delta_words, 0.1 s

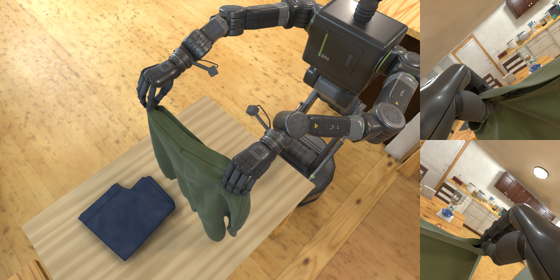R -178 683 548, -45 78 -43, -57 -62 -54, 0, tips 16 39 123, 22 52 126, 4 47 126, -12 47 122, -27 49 110. L 44 717 315, -45 78 -43, 57 62 54, 0, tips 16 -40 125, 22 -54 126, 3 -49 126, -12 -47 121, -28 -49 109. Base. Camera 1965, 0 85 53, 100 1 0

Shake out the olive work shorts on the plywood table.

R left 11 down 8 near 9 tipnear 1 tipleft 1t505539476i495472485m501487492r500500500l500500500 L left 10 down 8 near 9 tipnear 1 tipleft 1t505456473i497527486m503514491r500499500l500500500 B500500500
